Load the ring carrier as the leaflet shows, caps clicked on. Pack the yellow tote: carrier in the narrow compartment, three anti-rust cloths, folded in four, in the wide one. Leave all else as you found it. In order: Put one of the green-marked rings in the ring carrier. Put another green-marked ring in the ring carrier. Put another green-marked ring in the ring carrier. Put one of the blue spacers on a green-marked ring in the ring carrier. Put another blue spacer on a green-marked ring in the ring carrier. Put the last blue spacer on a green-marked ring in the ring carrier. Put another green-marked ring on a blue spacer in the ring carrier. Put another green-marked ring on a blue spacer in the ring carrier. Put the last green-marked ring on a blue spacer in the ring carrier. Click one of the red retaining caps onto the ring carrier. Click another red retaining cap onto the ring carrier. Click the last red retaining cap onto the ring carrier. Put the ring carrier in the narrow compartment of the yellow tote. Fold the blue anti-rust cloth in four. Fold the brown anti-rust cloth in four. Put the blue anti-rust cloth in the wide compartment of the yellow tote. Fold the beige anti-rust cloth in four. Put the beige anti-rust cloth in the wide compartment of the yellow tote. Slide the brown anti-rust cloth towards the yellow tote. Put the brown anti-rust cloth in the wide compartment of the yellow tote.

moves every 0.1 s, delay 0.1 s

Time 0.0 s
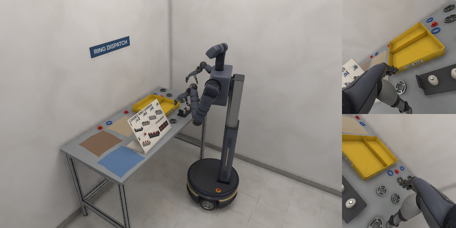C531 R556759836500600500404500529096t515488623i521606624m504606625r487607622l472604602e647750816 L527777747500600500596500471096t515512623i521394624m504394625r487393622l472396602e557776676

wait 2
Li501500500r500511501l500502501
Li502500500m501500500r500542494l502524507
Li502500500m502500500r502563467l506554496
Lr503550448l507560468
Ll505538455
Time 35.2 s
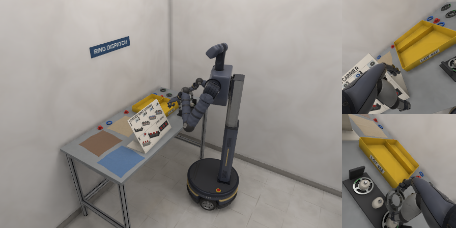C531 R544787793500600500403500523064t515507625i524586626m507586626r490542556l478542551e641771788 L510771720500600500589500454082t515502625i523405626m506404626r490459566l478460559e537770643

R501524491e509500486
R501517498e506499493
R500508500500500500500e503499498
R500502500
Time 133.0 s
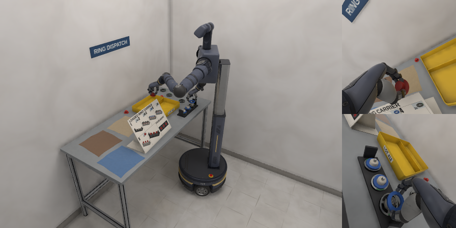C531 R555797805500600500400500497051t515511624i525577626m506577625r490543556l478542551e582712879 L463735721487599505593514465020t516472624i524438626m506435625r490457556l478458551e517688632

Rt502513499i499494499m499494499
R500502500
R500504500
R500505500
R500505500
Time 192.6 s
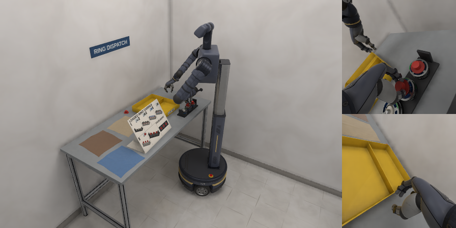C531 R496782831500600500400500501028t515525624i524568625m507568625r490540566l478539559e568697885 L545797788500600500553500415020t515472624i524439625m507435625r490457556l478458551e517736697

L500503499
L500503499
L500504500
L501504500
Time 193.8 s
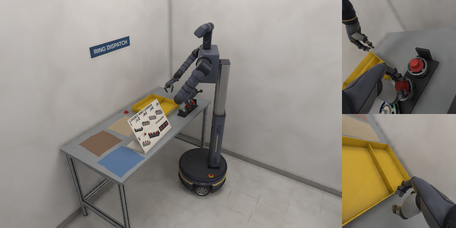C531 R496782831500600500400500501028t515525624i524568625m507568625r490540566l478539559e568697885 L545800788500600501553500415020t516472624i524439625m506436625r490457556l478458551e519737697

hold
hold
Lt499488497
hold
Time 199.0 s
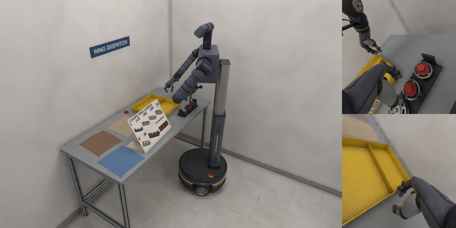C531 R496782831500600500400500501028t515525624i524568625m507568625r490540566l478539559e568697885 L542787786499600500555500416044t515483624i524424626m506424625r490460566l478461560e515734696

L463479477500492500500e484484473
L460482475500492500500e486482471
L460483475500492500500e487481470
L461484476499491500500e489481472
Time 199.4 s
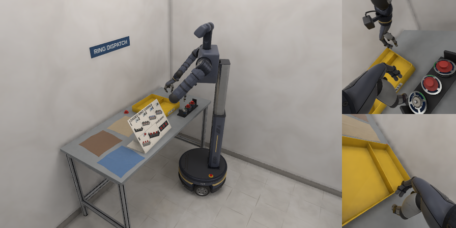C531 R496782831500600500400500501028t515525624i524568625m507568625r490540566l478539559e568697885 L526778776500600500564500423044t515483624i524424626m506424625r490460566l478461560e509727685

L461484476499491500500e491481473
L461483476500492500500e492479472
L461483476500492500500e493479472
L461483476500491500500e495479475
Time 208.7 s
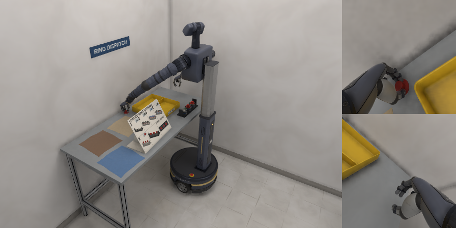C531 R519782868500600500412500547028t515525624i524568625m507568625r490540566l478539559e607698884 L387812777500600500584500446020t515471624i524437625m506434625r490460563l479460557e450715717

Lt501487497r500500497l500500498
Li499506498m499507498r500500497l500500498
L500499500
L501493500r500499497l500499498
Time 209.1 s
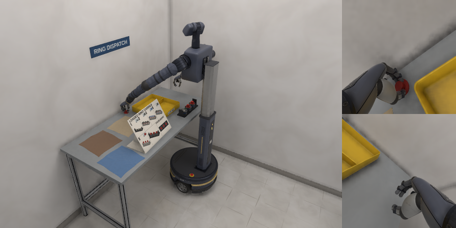C531 R519782868500600500412500547028t515525624i524568625m507568625r490540566l478539559e607698884 L387812777500600500584500446020t515472624i524438625m506435625r490460560l479460554e450715717

L501485499
L502474498
L503464497r500499498l500499498
L506456497
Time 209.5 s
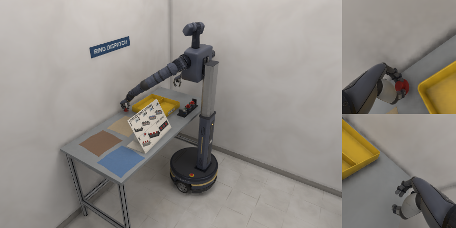C531 R519782868500600500412500547028t515525624i524568625m507568625r490540566l478539559e607698884 L388804777500600500584500446020t515471624i524438625m506435625r490459557l478459552e448712712

L511453498500501500500
L525461500500506500500t502486496r499498499
L538473502500510500500e499483473
L547485502500512499500
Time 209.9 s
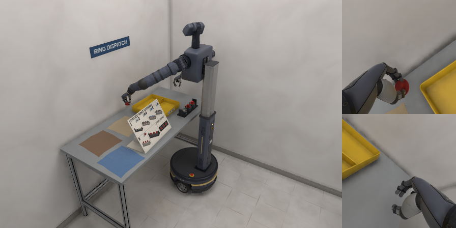C531 R519782868500600500412500547028t515525624i524568625m507568625r490540566l478539559e607698884 L395786777499600500581501441020t515471624i524438625m506435625r490457556l478458551e446703698

L551493503500512499500
L553497503500512499500
L552497504500513499500
L551497503500513499500
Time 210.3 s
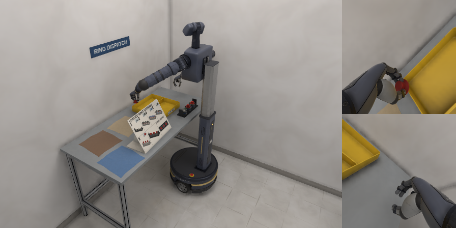C531 R519782868500600500412500547028t515525624i524568625m507568625r490540566l478539559e607698884 L417782778499600500570501428020t516471624i524438625m506435625r489457555l478458550e448700689

L552497503500512499500
L552496504500512500500e503500494
L552496504500513500500
L551496504500513499500
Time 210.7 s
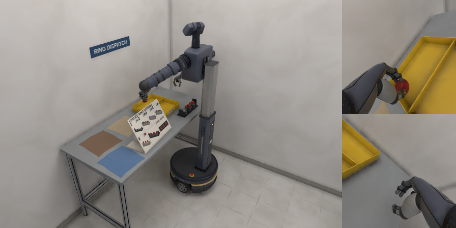C531 R519782868500600500412500547028t515525624i524568625m507568625r490540566l478539559e607698884 L439781780499600501555501416020t516471624i524438625m506435625r489457555l478458550e450701685

L551497503499512499500
L551496503500512500500
L551496503500512500500
L552496504500512499500e500509508
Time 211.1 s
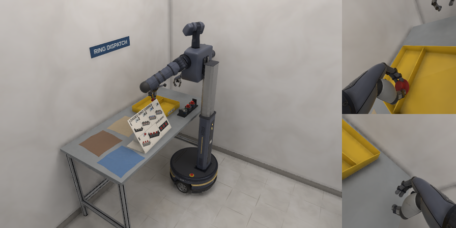C531 R519782868500600500412500547028t515525624i524568625m507568625r490540566l478539559e607697884 L461779781499600500539501408020t516471624i524438625m506435625r489457555l478458550e451704684

L552496504500512499500e500510511
L551496503500512500500e502512512
L551497502500513500500
L550500499500512500500
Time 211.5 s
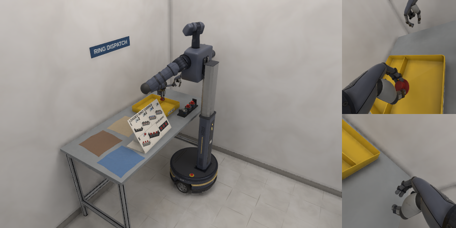C531 R519782868500600500412500547028t515525624i524568625m507568625r490540566l478539559e607698884 L483777783499600500522501402020t516471624i524438625m506435625r489457555l478458550e452708688

L550503494499511499500t500486496
L549507489500509499500
L548511485500508500500e515521503
L547513483500507500500e517521502
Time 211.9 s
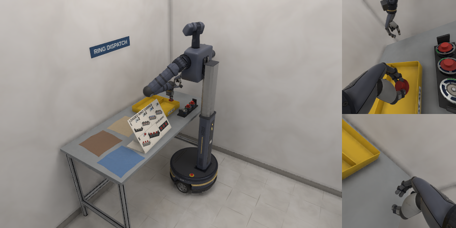C531 R519782868500600500412500547028t515525624i524568625m507568625r490540566l478539559e607698884 L504780780500600500506500400020t515471624i524438625m506435625r489457555l478458550e456716692

L546513482500507500500e519521500
L546513481500507500500e521521499
L545515482500507500500e521520499
L535520486500506500500
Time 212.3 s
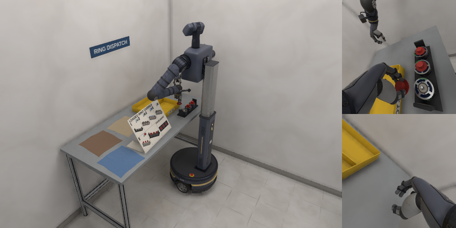C531 R519782868500600500412500547028t515525624i524568625m507568625r490540566l478539559e607698884 L525785772500600500496500400020t515471624i524438625m506435625r489457555l478458550e464726692

L524524491500504500500
L512522495
L503517498
L499509500
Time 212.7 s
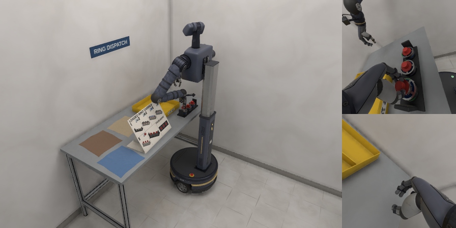C531 R519782868500600500412500547028t515525624i524568625m507568625r490540566l478539559e607698884 L534794769499600500491500400020t515471624i524438625m506435625r489457555l478458550e471731692

hold
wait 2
L500501500
L501503500500500499500
L501503500
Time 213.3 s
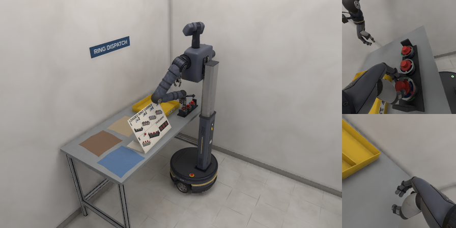C531 R519782868500600500412500547028t515525624i524568625m507568625r490540566l478539559e607698884 L533796769500600500491500400020t515471624i524438625m506435625r489457555l478458550e471732692

L501503500
L500504500
L500504500
L500503500
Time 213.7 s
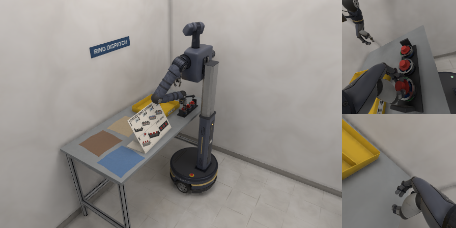C531 R519782868500600500412500547028t515525624i524568625m507568625r490540566l478539559e607698884 L534798769500600500491500400020t515471624i524438625m506435625r489457555l478458550e472732692

L500503500
L500503500
L500503500
L500503500
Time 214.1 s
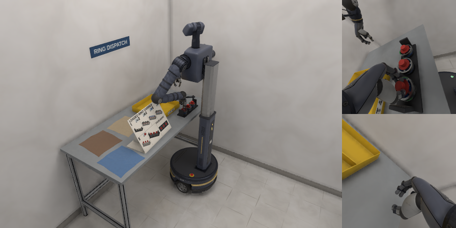C531 R519782868500600500412500547028t515525624i524568625m507568625r490540566l478539559e607698884 L534799769500600500491500400020t515471624i524438625m506435625r489457555l478458550e472732692

L500504500
L500504500
L500503500
L500500500t502487496
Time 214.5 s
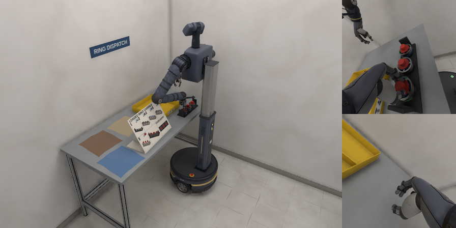C531 R519782868500600500412500547028t515525624i524568625m507568625r490540566l478539559e607698884 L534800769501600500491500400020t515471624i524438625m506435625r489457555l478458550e473733692

hold
hold
hold
hold
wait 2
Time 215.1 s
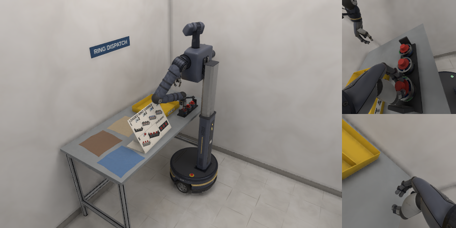C531 R519782868500600500412500547028t515525624i524568625m507568625r490540566l478539559e607698884 L534800769500600500491500400020t515471624i524438625m506435625r489457555l478458550e473733692

L500502499t502482495i498508498m500509496
L500505499t502481494i498509498m500510496
L500507499
L500508499
L500509499
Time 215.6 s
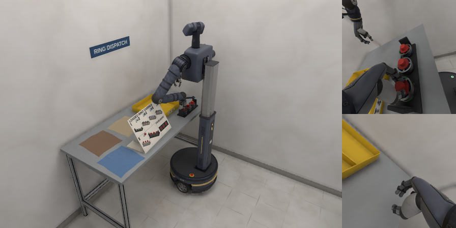C531 R519782868500600500412500547028t515525624i524568625m507568625r490540566l478539559e607697884 L534801769501600501491501400019t515472624i524439625m506436625r489457555l478458550e473733692

Li499509497m500509497
L500510499
hold
hold
L500509498
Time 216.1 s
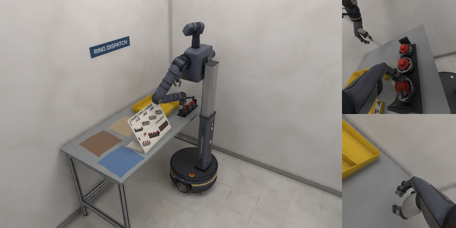C531 R519782868500600500412500547028t515525624i524568625m507568625r490540566l478539559e607698884 L534801769501600500491500400019t515472624i524440625m506436625r489457555l478458550e473733692

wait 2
L500507498
L500504498
L500502498
L500501499
L500499499
L501498499
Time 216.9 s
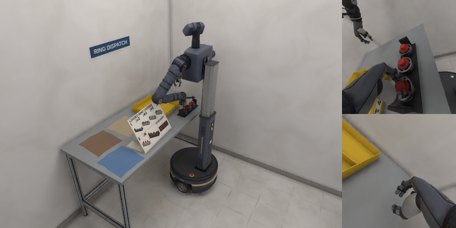C531 R519782868500600500412500547028t515525624i524568625m507568625r490540566l478539559e607698884 L534800769501600500491500400019t515472624i524440625m506436625r489457555l478458550e473733691

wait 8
L500500500
hold
hold
Lt501486497i498507498m500508497
Lt500495499i499502499m500503499
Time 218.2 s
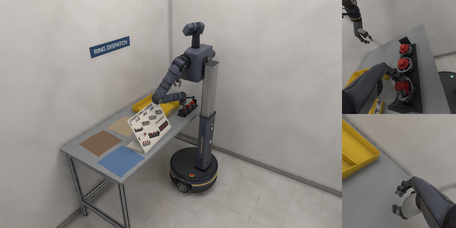C531 R519782868500600500412500547028t515525624i524568625m507568625r490540566l478539559e607698884 L534800769501600500491500400020t515472624i524439625m506435625r489457555l478458550e473733691

Lt500501500i500499500m500499500
Lt500502500i500498500m500498500
Lt500503500i500497500m500497500
Lt500504500i500496500m500496500
Li500493500m500496500r500502504l500502504
Lt500501500m500498500l500501503
Lr500502507l501502505
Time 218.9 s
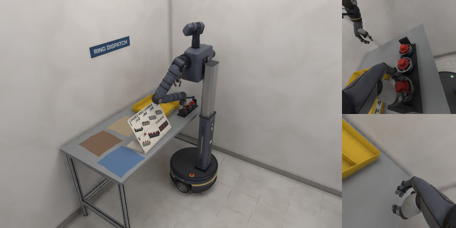C531 R519782868500600500412500547028t515525624i524568625m507568625r490540566l478539559e607698884 L534800769500600500491500400030t515477624i524433625m506430626r489457556l478459551e473733691

Lr500500504l501501502
Lr500500504
Ll500500502
Lr500500502
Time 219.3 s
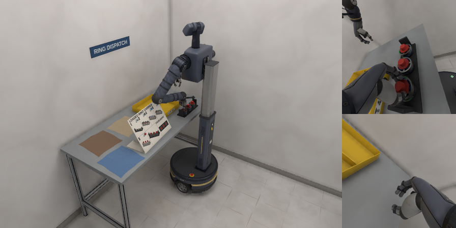C531 R519782868500600500412500547028t515525624i524568625m507568625r490540566l478539559e607698884 L534800769500600500491500400032t515477624i524430625m506430626r490459564l478461556e473733691

Lr500500502
Ll501500502
Rt500501500i500501500 Lr500501501
R502500497500498500500t500505499i500499500m500498499 L500498499
R504500494500495500500t500501500m500499500 L500496499l500500501
R508500490500491500500t500504499m500498499 L500493500
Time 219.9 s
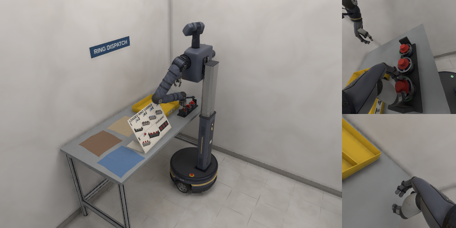C531 R519782867500600500411500545025t515528624i524568625m507567625r490540566l478539559e608697884 L534800769500600500491500400032t515476624i524430625m506430626r490460566l479461559e473733691

R511501486500488500500t501509498i500497499m500496499r500500497l501500497 L500490500
R513501482500486500500t500498500i500500501m500501500r500500501l501500500 L500487500
R515501480500484500500m500502501r500500501 L500485500t500497500i499503500m500503500
R515501480500483500500i500501501 L498485498500501500500t500495500m500503499
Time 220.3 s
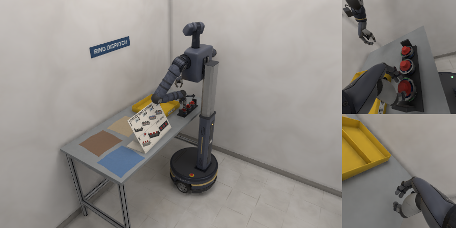C531 R524783861500600500404500528021t516531623i524567625m507566624r490540565l479539559e611695883 L534795769501600500491500400032t515476624i524430625m506430626r490460566l478461559e472732691

R515501481500483500500 L497487495499502500500t500498500m500502500
R515501480499484500500t500499501 L497491495500505500500t501495499i500503499m500504499e489492501
R515501480499484500500 L497495496500507500500t500501500i501500500m500501500
R515502480500483500500 L496498495500508500500
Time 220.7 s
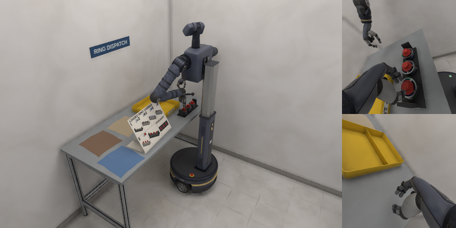C531 R531783852500600500400500504026t515526624i524567626m507567625r490540566l479539559e614691883 L533790767500600500486500401023t515471624i523434625m506434625r490460566l478461559e469729690

R516502480500483500500 L496498495500508500500
R515501480500483500500 L496499494500508500500m500499500
R515501480500483500500 L496499494500509500500i499500500
R515501480500483499500 L495500493500509500500
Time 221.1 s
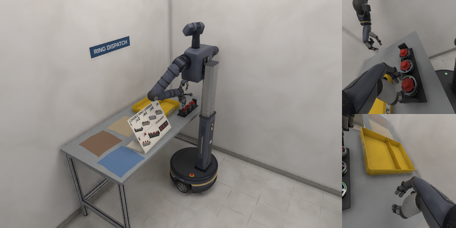C531 R537784844499600501402500478026t515526625i524567626m507567625r490540566l479539559e616688883 L531790765500600500474500403026t515474624i524433625m506433625r490460566l478461559e465725690

R515501480499483499500 L495500493500508500500
R515501480499483500500 L496500494500508500500
R515501480500484500500 L496500494499508500500
R515501480500484500500 L495500493499508500500
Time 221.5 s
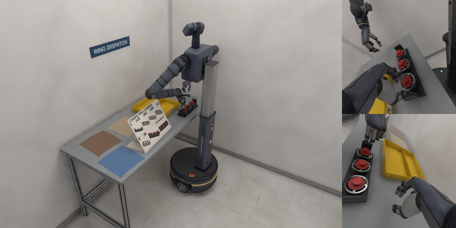C531 R544784835500600500411500454026t515526625i524567626m507567625r490540566l479539559e616687884 L529790762500600500462500407026t515474624i523433625m506433625r490460566l478461559e460721690

R515501480500483500500 L495500493500508500500
R516502480500483500500 L496500494500508500500
R517503480500483499500 L496500495500507500500
R521505479500483499500 L496501496500506500500
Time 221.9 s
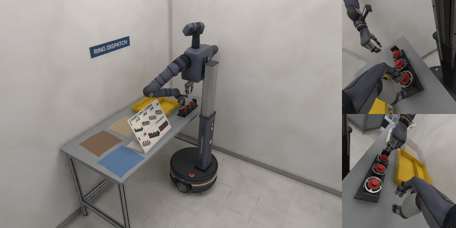C531 R551785827500600501425500434026t515526625i524567626m507567625r490540566l479539559e614686884 L527790759500600500451500413026t515474624i523433625m506433625r490460566l478461559e456716690

R525507479500483500500e492502503 L498502497500506500500
R526510480499485500500 L499504497
R523512484499488500500 L499507498
R515514490 L499507499
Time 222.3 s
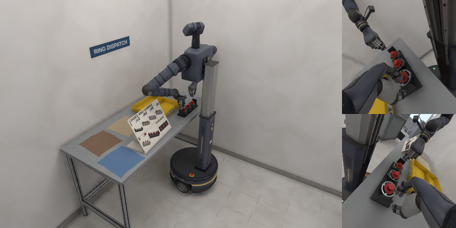C531 R561788818500600500442500418026t515526625i524567626m507567625r490540566l479539559e611688885 L526791758499600500446500416026t515474624i523433625m506433625r490460566l478461559e454714691

R506513496500498500500 L500504500
R501508499 L500502500
hold
hold
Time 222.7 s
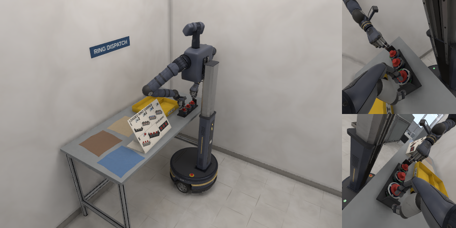C531 R563793817500600500446500416026t515526625i524567626m507567625r490540566l479539559e610691885 L526793758500600500446500416026t515474624i523433625m506433625r490460566l478461559e454714691

hold
hold
Le504502494
Le511505485
Le515507480
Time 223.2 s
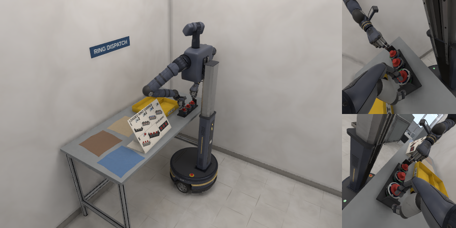C531 R563793817500600500445500416026t515526625i524567626m507567625r490540566l479539559e610691885 L526793758500600500446500416026t515474624i523433625m506433625r490460566l478461559e455715690

Le517508480
Le517508480
Le518508481
Le516506485
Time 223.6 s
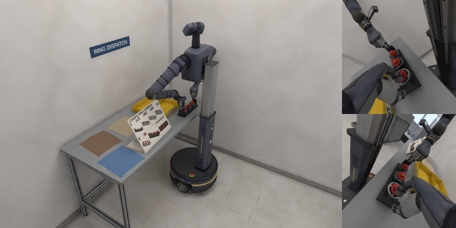C531 R563793816500600500445500416026t515526625i524567626m507567625r490540566l479539559e610691885 L526793758500600500446500416026t515474624i523433625m506433625r490460566l478461559e462718682

hold
hold
hold
R499501500t500501500 L500501500t500498500i500501500m500501500
R500504500 L500504500t501493499i500503499m500503499r500500498l501500499
